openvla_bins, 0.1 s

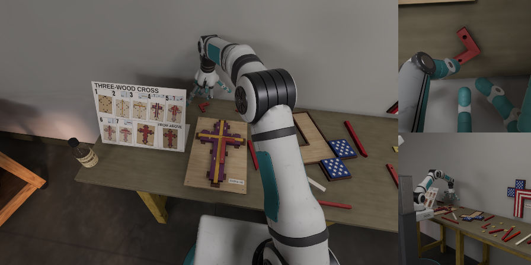R 30 -183 918, -3 54 84, -41 -78 48, 29, tips 0 -23 146, 112 -36 129, 13 18 146, -13 18 147, -109 -35 133. Base. Camera 705, 0 -60 -80

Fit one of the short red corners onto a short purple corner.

128 132 135 127 130 128 47 128 128 128 128 128 128 128 128 128 128 128 128 128 128 128 128 128 128
